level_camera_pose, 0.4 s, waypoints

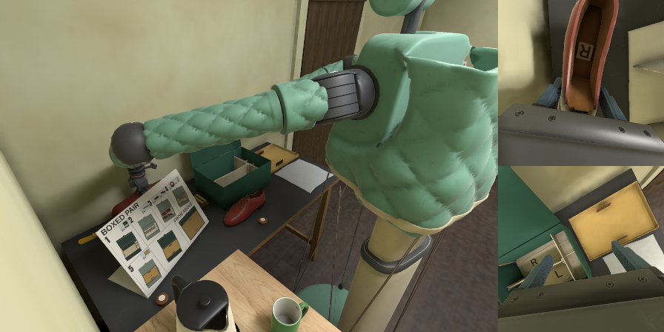R 70 622 1376, -20 92 33, 86 0 51, 110. L -495 810 1003, 0 100 0, 62 0 -79, 66. Base. Camera 1707, 1 53 85, 100 -1 0
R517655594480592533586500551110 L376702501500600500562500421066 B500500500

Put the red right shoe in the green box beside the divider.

R517656594 L377690500500600500562500421050
